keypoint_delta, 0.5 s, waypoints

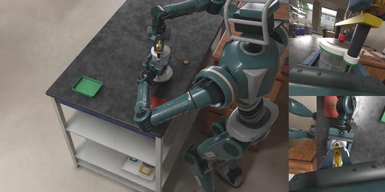R 43 1162 1314, 1 100 0, -100 1 7, 24. L 56 1267 1375, 42 -2 91, 91 0 -42, 89. Base. Camera 1415, -2 76 65, 100 3 0

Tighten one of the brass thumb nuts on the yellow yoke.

R501500500467500469533500532 L500500500492501504508501496 B500500500
